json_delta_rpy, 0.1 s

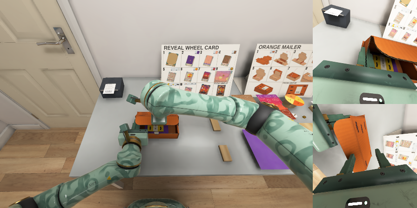R 448 -8 177, 45 0 -89, 89 0 45, 60. L 457 90 82, 94 1 -35, 1 -100 0, 1. Base. Head 0 51. Camera 151 0 593, 63 0 -78, 0 -100 0

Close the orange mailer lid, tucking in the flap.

{"right": {"position": {"x": 0.2, "y": 0.0, "z": -7.7}, "rotation": {"roll": -0.1, "pitch": -2.0, "yaw": 0.2}, "grip": 0.55}, "left": {"position": {"x": -0.2, "y": 0.0, "z": 0.5}, "grip": 0.00}}
